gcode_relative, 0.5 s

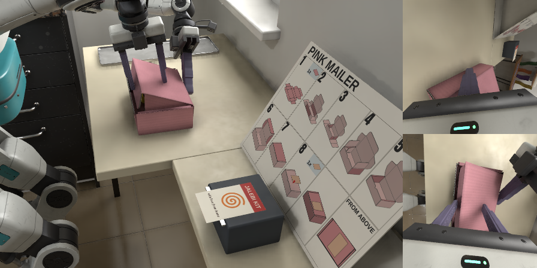R 454 -30 102, 13 10 -99, 99 -3 13, 76. L 569 -15 49, -12 -72 -68, 9 -69 72, 0. Base. Camera 337 -970 607, 22 78 -59, 96 -27 1

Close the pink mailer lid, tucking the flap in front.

T1 G91 G1 X-2.6 Y0.5 Z-20.9 A0.5 B10.7 C-0.2 S75.1
